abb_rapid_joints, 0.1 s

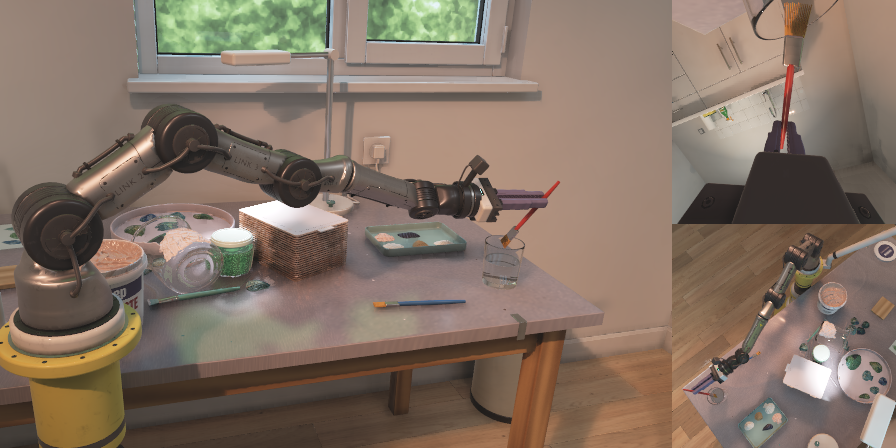R joints 26 60 46 6 -130 29 -19, 706 -450 200, 67 -74 -3, 68 59 45, 8. Camera -459 -617 541, 83 43 -34, 47 -88 4
MoveAbsJ [26.4,59.7,45.9,5.7,-129.7,28.7,-19.3], vmax, fine, tool0;
g_MoveTo 8.0;

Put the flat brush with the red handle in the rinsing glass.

MoveAbsJ [25.7,64.2,41.7,10.2,-134.7,32.5,-13.2], vmax, fine, tool0;
g_MoveTo 0.2;
